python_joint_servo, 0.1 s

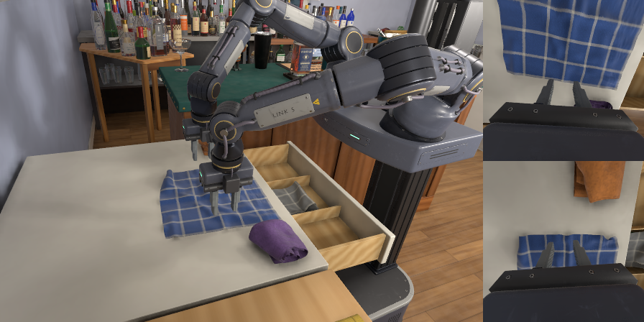R joints 0 69 14 68 -50 59 132, 585 -132 841, -1 -14 -99, -100 6 0, 37. L joints 14 75 36 61 -59 64 -61, 615 131 841, -1 -7 -100, -100 5 0, 38. Torso joints 583. Base. Camera 837 680 1301, -37 -79 -49, -91 41 4
right.servo_j([0.001, 1.204, 0.247, 1.195, -0.874, 1.030, 2.300])
right.gripper.move(0.037)
left.servo_j([0.243, 1.301, 0.625, 1.066, -1.025, 1.116, -1.064])
left.gripper.move(0.038)
torso.move(0.583)
base.move(0.000, 0.000, 0.000)

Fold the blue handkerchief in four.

right.servo_j([-0.002, 1.220, 0.237, 1.162, -0.856, 1.037, 2.337])
left.servo_j([0.237, 1.325, 0.630, 1.025, -1.027, 1.131, -1.144])
